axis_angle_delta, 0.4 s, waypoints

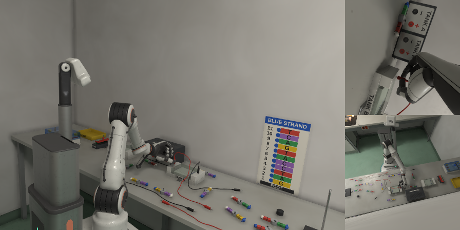R 664 194 82, 64 -66 -39, 71 70 -1, 0, tips 25 54 153, 26 79 156, 9 61 92, -14 58 82, -30 58 75. Base. Camera -521 -884 720, 71 68 -21, 70 -71 7

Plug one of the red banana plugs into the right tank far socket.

position: -0.1 0.0 -0.8; rotation: 0.66 -0.75 -0.01 2.4; thumb: 0.4 2.6 -1.6; index: 0.6 -2.7 -1.9; middle: 0.0 0.3 -0.3; ring: -0.1 0.2 -0.2; little: 0.0 0.1 -0.2
